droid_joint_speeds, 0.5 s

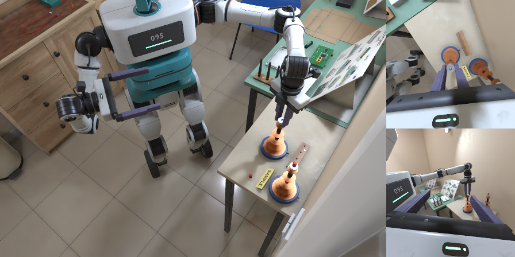R joints 29 23 9 122 -69 88 -13, 367 -91 396, 3 100 -7, 97 -5 -24, 128. L joints 93 48 -82 79 -90 100 133, 536 319 203, 0 0 -100, 98 21 0, 25. Torso joints 390. Base. Camera 1034 -142 1074, -56 14 -82, 36 93 -8

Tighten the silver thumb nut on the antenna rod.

[0.00, 0.00, 0.00, 0.00, 0.00, 0.00, 0.00, 0.00, 0.03, 0.00, -0.05, 0.00, 0.02, -0.02, -2.04, 1.00, 0.000, 0.000, 0.000, 0.000]
